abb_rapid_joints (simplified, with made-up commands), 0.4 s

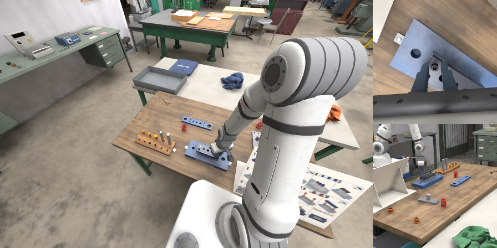R joints -27 25 142 0 14 165, 349 147 84, 0 0 -100, -67 74 0, 21. Torso joints 582. Base. Camera -8 182 766, 56 26 -78, 42 -91 0
MoveAbsJ [-26.9,25.0,141.6,0.1,13.7,164.9], v10, fine, tool0;
g_MoveTo 21.4;
Set_torso [581.8];
Set_base [0.0,0.0,0.0];

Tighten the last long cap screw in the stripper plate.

MoveAbsJ [-27.0,25.1,141.5,-0.4,13.6,143.4], v10, fine, tool0;
Set_base [0.1,0.0,0.0];
